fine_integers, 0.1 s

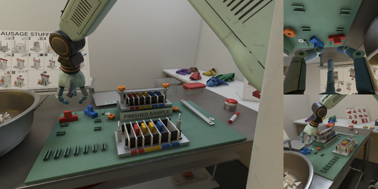R 554 316 998, 45 7 -89, 48 82 31, 40, tips 0 -28 146, 25 14 147, -24 14 147. Base. Camera -62 267 1225, 86 -36 -35, -38 -92 2
55398,31588,99799,7755,25874,2862,4046,0,-2847,14648,2457,1398,14677,-2427,1384,14655,0,0,0

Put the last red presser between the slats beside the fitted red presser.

58361,34329,98006,6498,25355,2308,4056,0,-2789,14720,2424,1371,14633,-2357,1374,14643,-14,-15,1
